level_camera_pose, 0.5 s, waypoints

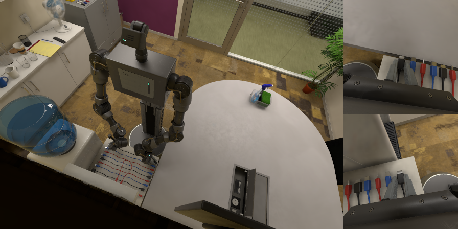R -375 1360 497, -58 79 21, 33 0 94, 19. L 3 1360 363, 58 79 -20, -33 0 -94, 19. Base. Camera 2128, 9 85 52, 99 -11 0
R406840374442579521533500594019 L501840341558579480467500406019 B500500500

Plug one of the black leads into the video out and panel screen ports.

R413819370454588486482506598000 L496817341527588461424495435000
